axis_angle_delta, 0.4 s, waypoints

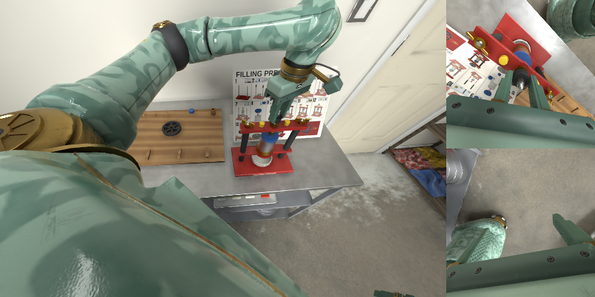R 351 -449 722, 0 0 -100, 0 -100 0, 110. L 481 136 1056, -1 0 -100, -95 31 1, 28. Base. Head 40 55. Camera 124 47 1357, 44 37 -82, 64 -77 0

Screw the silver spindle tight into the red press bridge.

right position: 0.0 0.0 0.0
left position: 0.1 -0.1 -0.1; rotation: -0.02 0.00 -1.00 48.8; gripper: 1.4
